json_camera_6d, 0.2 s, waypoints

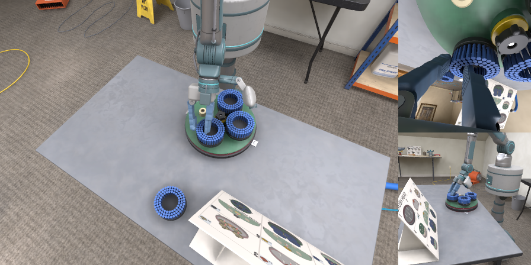R 20 -12 711, -6 90 43, 97 15 -19, 29. Base. Camera 694, -5 -51 -86
{"arm": {"position": [0.020, -0.012, 0.711], "rotation": [0.238, -0.410, 0.880, 0.969, 0.154, -0.191], "gripper": 0.029}, "base": [0.000, 0.000, 0.000]}

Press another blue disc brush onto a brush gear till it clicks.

{"arm": {"position": [0.021, -0.007, 0.718], "rotation": [0.239, -0.410, 0.880, 0.969, 0.154, -0.192], "gripper": 0.000}, "base": [0.000, 0.000, 0.000]}
